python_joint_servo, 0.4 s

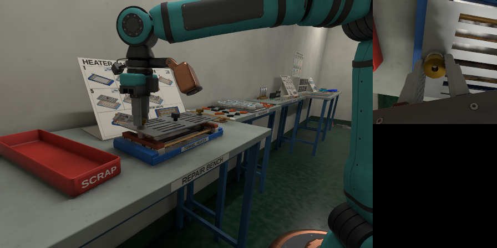R joints -63 6 94 0 79 -167, 363 586 97, 0 0 -100, 76 -65 0, 27. Camera -136 673 217, 89 -39 -25, -40 -92 3
arm.servo_j([-1.094, 0.107, 1.643, 0.000, 1.387, -2.914])
arm.gripper.move(0.027)

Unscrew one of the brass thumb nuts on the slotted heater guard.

arm.servo_j([-1.097, 0.108, 1.639, -0.004, 1.392, -2.388])
arm.gripper.move(0.040)
